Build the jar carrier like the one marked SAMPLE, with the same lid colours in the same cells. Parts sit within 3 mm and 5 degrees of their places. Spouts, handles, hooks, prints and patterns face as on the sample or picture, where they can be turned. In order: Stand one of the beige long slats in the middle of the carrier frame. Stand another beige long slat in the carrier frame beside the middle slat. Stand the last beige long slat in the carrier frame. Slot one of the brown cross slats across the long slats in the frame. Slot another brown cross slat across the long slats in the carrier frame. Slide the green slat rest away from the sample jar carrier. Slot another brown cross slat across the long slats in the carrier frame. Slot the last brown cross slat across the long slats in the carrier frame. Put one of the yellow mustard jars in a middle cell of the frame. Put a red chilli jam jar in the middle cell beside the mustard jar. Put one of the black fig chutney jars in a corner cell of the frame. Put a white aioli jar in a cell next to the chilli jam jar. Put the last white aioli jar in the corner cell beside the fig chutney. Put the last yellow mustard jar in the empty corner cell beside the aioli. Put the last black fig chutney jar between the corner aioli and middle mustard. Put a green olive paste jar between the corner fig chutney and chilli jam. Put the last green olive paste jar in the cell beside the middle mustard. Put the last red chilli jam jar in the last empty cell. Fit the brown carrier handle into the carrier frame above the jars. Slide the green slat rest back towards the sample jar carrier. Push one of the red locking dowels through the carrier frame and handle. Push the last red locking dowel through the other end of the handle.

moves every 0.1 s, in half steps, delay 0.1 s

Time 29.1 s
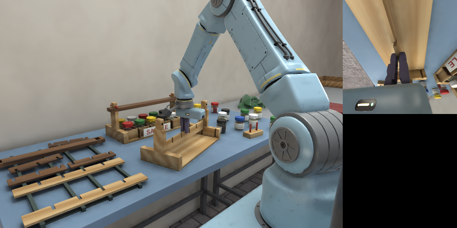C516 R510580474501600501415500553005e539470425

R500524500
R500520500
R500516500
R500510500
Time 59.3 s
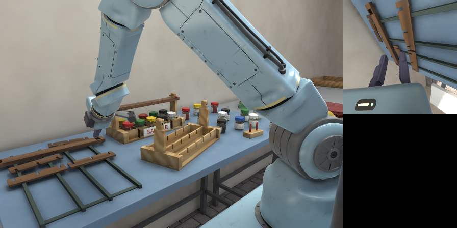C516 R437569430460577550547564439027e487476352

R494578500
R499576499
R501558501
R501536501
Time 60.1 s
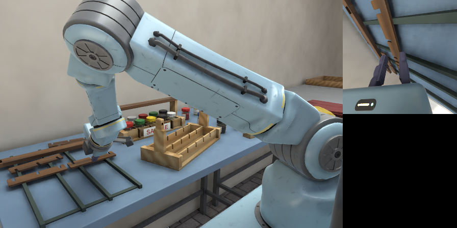C516 R436586430459576551548565441027e475495345

R484530515496498501500e482528519
R484532518
R485526516
R487518515
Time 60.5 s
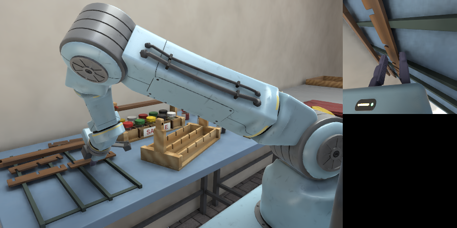C516 R433592433458577549549564441027e472500348

R488510514
R492506510
R494508508
hold
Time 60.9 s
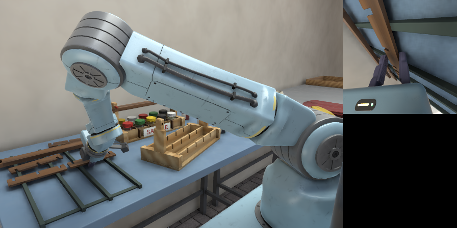C516 R431594435458576549549564441027e470503351

R497508503500500500473
hold
hold
hold
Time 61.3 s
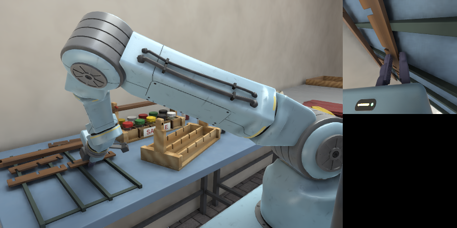C516 R430594435458576549548565441016e470503351

hold
hold
R499504501
R499496501
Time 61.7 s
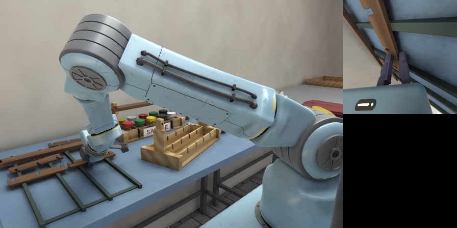C516 R430594436457576550548566441015e470504350

R498488504
R498486504
R495486507
R494484508
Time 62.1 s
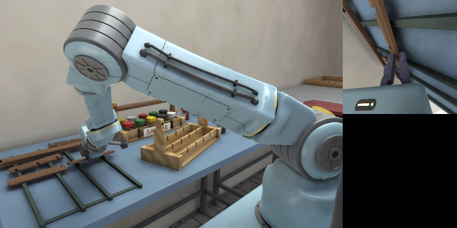C516 R429590437457576549548565441009e472499353

R494484508
R494488508
R495488507
R497488503
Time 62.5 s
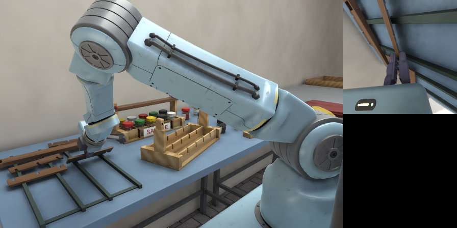C516 R428586438458576549548565441005e473495356

R500490500
R500494500
R500498500
hold
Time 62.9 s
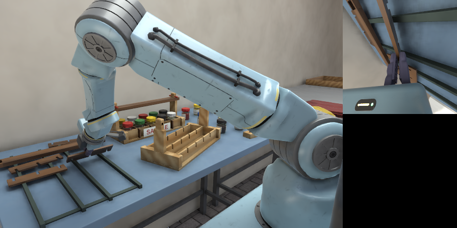C516 R428585438458576549549564441005e474494357

hold
R500474500e513480502
R500450500
R500444500
R500452500
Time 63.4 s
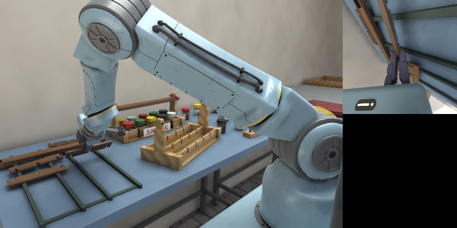C516 R428580438458576549549564441005e477489358

R500456500
R500454500
R499450501
R500440500499500501500
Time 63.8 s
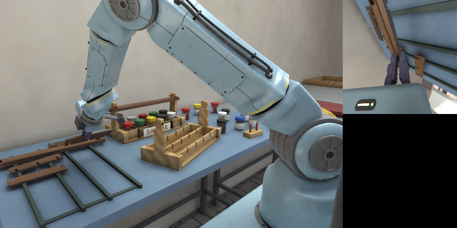C516 R428569438458576549549564441005e486477364

R503430497
R521426505491508502500
R550430514477524502500
R578444521466536504500
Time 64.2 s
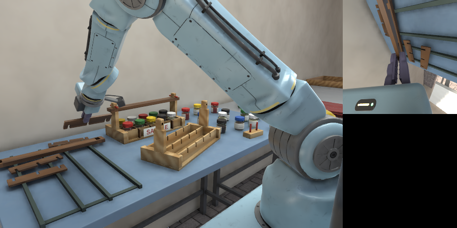C516 R431553439459578546545562435005e490473355

R595460525460542504500
R599474526460546501500
R601484525460548498500
R601494525462550497500
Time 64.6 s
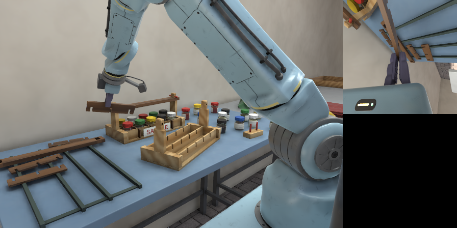C516 R452544444471590533519540410005e496467359

R604500525462552494500
R601506525464552493500
R601510525468554491500
R602522526471554489500
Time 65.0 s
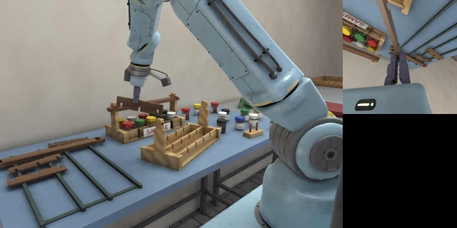C516 R471544449483597518487516402005e497466366

R598534525472552484500
R581550521477544486500
R550566511486526491500
R525576504494512497500
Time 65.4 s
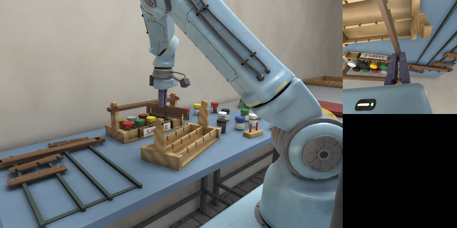C516 R492551455497600502452500412005e495471378

R508582500499504499500
R501576501
R499558501
R501536499
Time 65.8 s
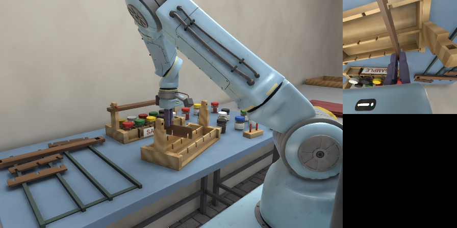C516 R495570455499600499447498415005e488480386

R500516500
hold
hold
hold
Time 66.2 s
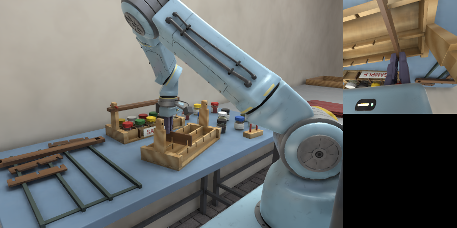C516 R495573455499600499447498415005e488481386

R499504499500502500500
R499512499
R499516501500502500500
R499518501
R500520500
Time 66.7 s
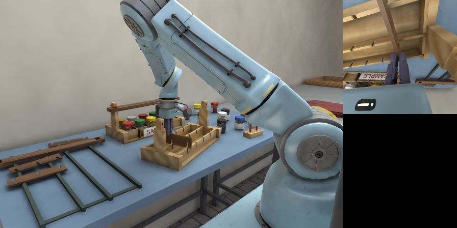C516 R495576455499600499446499416005e487482387

R501522499
R500526500
R500528500501500499500
R500526500
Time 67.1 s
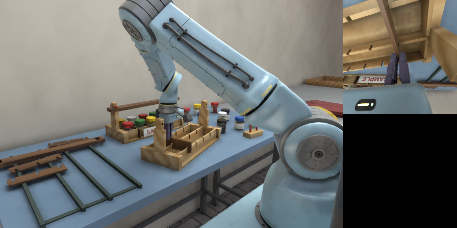C516 R495580455499600499446499416005e486485388

R499522499
R500520500
R500516500
R499512499
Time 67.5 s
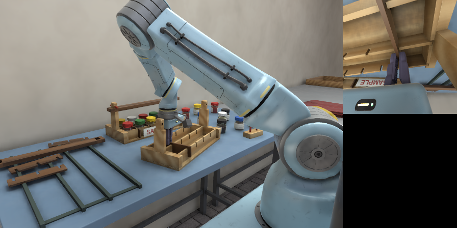C516 R495584455499600500446500416005e484487390

R499510499
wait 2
R499504499
R499502499500500500510
R499500499500500500507
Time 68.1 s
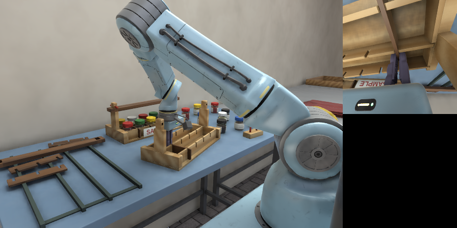C516 R495586455499600500446500416005e484488390

hold
hold
hold
hold
R499496499
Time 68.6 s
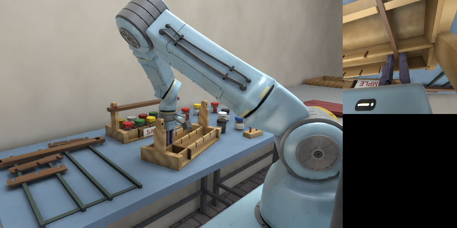C516 R495586455499600500446500416013e484488390

R497478497
R499456499
R500428500
R500404500
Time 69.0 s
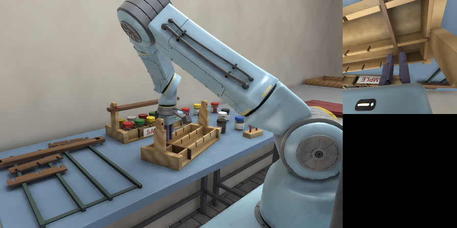C516 R494576455499600500446500416013e487482386

R500394500
R497400500
R481422491503492503500
R459450478508482506503
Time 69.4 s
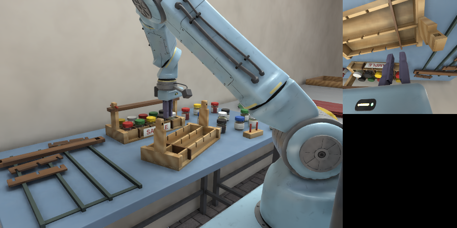C516 R493555454498600501448500415013e494472379

R427482461514470509500
R402506448518458511505
R393522441524454511500
R394530442525456510503
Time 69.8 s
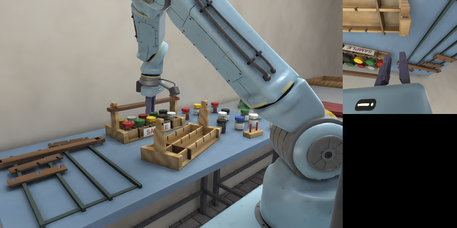C516 R476554445490599511470507405019e494469369

R393534441526456508500e478518437
R395538444525458507503e476524441
R398542444527460506500
R395544444528460504503
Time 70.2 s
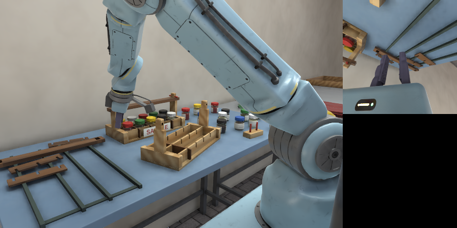C516 R453562432478594525501525403025e490473355

R397546442531460502500
R398548444531460502500
R399550445531462502500
R405550448531466499500
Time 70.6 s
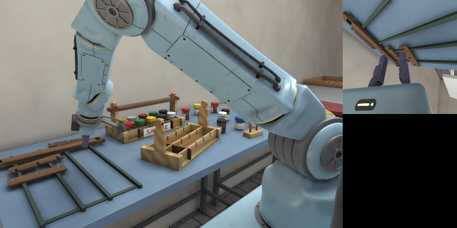C516 R431572419467587537528547416027e484482344

R408552449531468499500
R420550456527474497500
R442546469520480498500
R464534481513488499500
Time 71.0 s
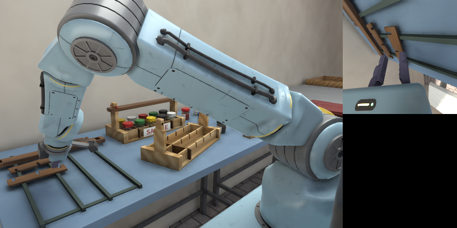C516 R411584408459578548547563438027e476498334

R486516496
hold
R499500501
hold
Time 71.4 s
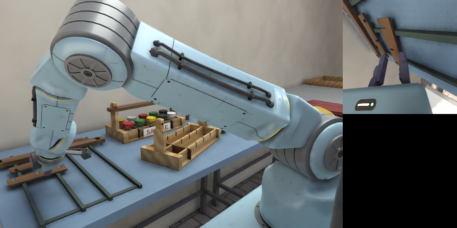C516 R409586408458577549548564440028e475500334

R499502501
R492512510
R484526518
R483530520
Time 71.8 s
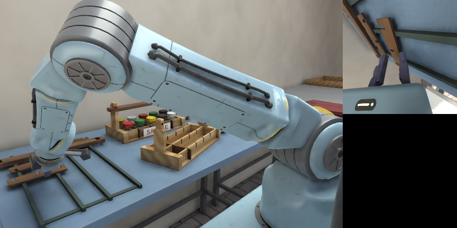C516 R408588409458577549548564440028e474501335

R485526519
R487518515
R488512514
R492504510
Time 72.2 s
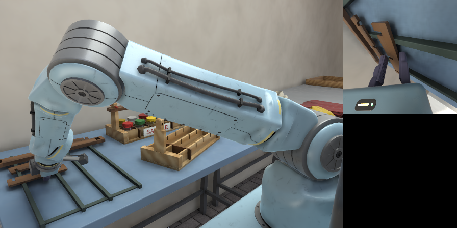C516 R405593413458577549548564440027e470507338

R495506507
hold
hold
hold
R499504501500500500472
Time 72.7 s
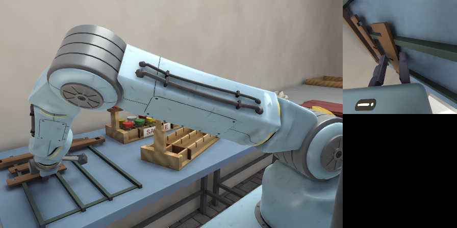C516 R404594414458576549548564440028e470509339

hold
hold
hold
R500504500
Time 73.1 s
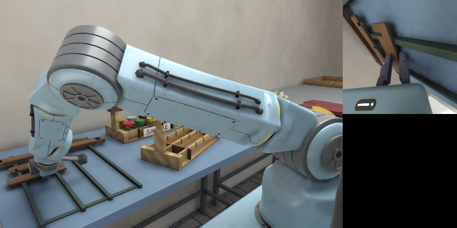C516 R404594414458576549548565441015e470509339

R500498500
R499490501
R497488503
R497486506
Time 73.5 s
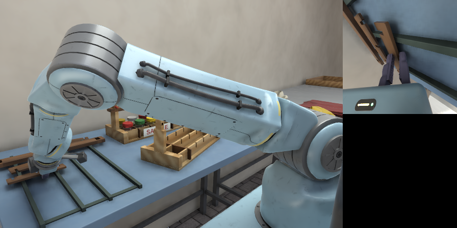C516 R403591414458576550548565441011e470508338

R495484507
R494486508
R494486508
R494488508
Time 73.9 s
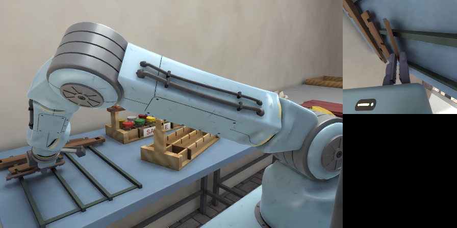C516 R402588416458576549548565441006e470508338

R497488506
R500486503
R500490500
hold
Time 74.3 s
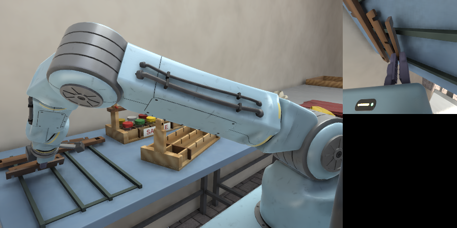C516 R402585417458576549548564440005e470507338

hold
hold
R504476502500498497500
R514452506500494494500
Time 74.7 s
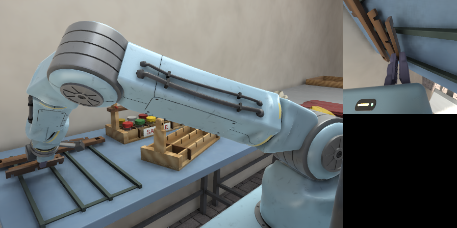C516 R402584417458577549548564440005e470507338

R540434520504484486500
R563430534505474476500
R581432542503466470500
R590438546503462468500
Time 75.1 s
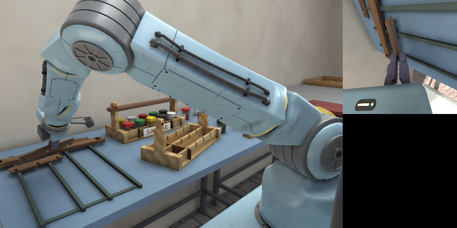C516 R412570422461581545565558451005e475495341

R594444550503460468500
R595448549502456466500
R597450550500456467500
R599452550500454470500
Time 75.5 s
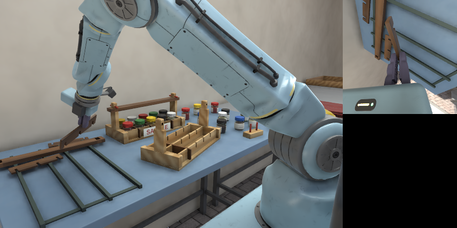C516 R433558433469588536589540477005e486478352

R601454552500452470500
R602456553497450470500
R601460552496450471500
R601462552496450474500
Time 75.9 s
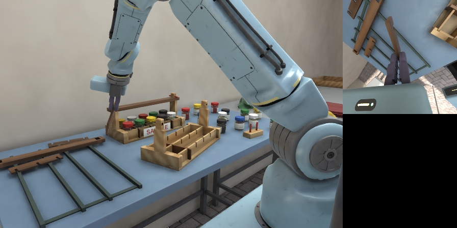C516 R455548444478594525597519512005e497467364

R604464552494448476500
R602468553493450477500
R603470555493448477500
R602474553491446478500
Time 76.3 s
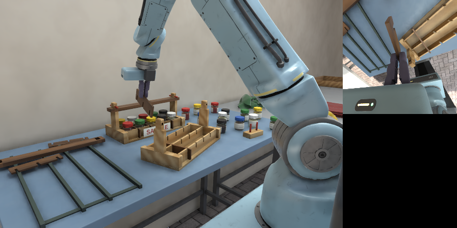C516 R478540456488598515587504549005e508460376

R601482552488448481500
R598492549487450482500
R580512541489458488500
R554532527493472493500
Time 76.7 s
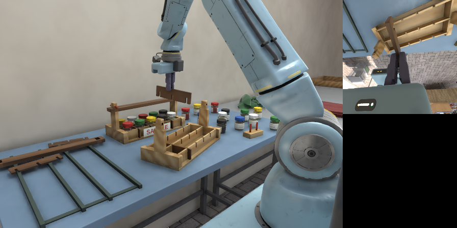C516 R499537467498600504562499579005e515459389

R526556514496486496500
R507576505
R499584499
R501584499
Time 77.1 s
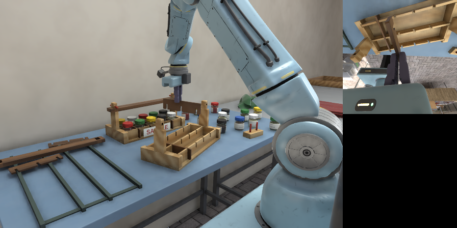C516 R504553470500600501554499584005e512465398

R500584500
R500582500
R500562500
R500544500
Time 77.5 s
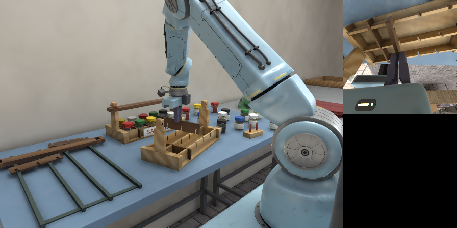C516 R505569470500600501554499584005e508470402

R499524499
hold
hold
hold
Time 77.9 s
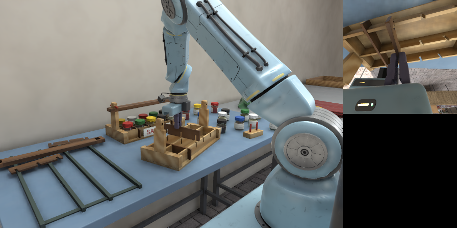C516 R504573470500600501554499584005e507473405

R499506499500500497500
R500512497502500496500
R500516497
R500518497499500499500
R500520500
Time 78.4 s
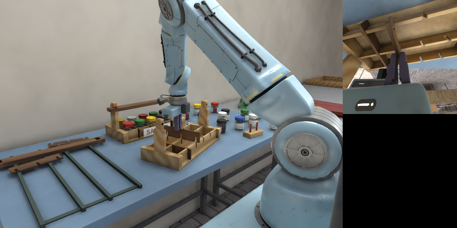C516 R504576469502600502554498584005e505475405

R499522501499500501500
R500526500
R500528500499500501500
R500526500
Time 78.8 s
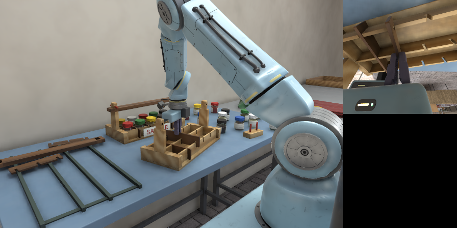C516 R504580469501600501554499584005e504477407

R500524500
R500520500
R500516500
R501512499
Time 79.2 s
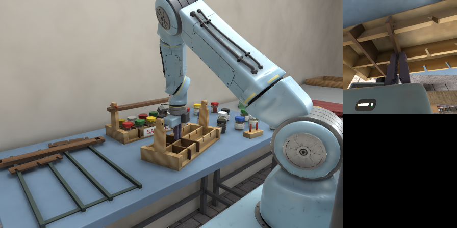C516 R504585469501600500554499584005e503479409

R501508499
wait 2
R500504500
R500502500500500500510
R500502500500500500507
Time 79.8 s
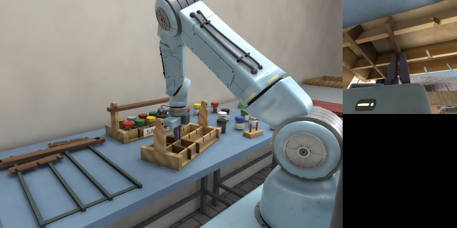C516 R504585469501600500554499584005e503480410

hold
hold
hold
R501498501
R503496503
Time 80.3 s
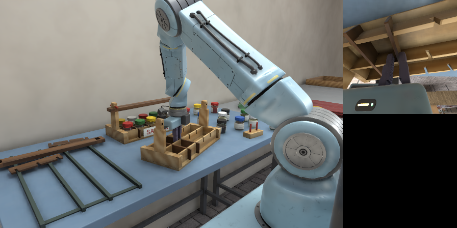C516 R504586469501600500554499584013e503480410

R503480503
R500462500
R494446497
R486438491500502500500
